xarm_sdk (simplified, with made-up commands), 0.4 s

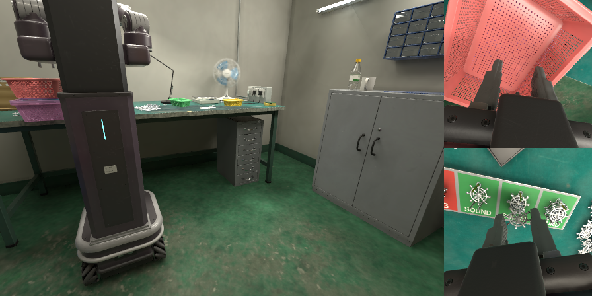R 499 -30 814, -1 0 -100, 37 -93 0, 34. L 326 245 1014, -1 0 -100, 20 -98 0, 42. Base. Camera -1108 -65 963, 84 -43 -32, -45 -89 2
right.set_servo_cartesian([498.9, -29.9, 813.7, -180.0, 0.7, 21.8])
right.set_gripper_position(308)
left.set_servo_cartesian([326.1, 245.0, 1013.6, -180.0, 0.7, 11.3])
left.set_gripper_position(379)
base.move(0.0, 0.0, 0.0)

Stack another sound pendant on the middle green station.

right.set_servo_cartesian([503.8, -30.2, 809.4, -180.1, 0.3, 21.3])
right.set_gripper_position(253)
left.set_servo_cartesian([326.1, 245.1, 1013.5, -180.0, 0.7, 11.3])
base.move(-0.1, -0.2, 0.0)
